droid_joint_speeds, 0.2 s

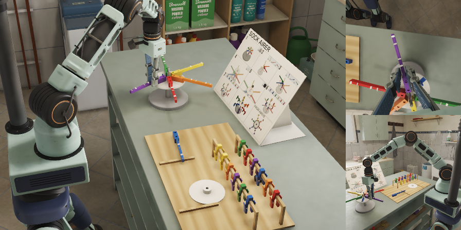R joints -25 46 32 83 -26 59 -139, 427 411 975, -1 0 -100, -38 92 1, 16. Torso joints 407. Base. Camera 3 -1294 1980, 24 80 -55, 96 -28 0

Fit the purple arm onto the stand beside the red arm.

[0.00, 0.00, 0.00, 0.00, 0.00, 0.00, 0.00, 0.85, 0.000, 0.000, 0.000, 0.00]
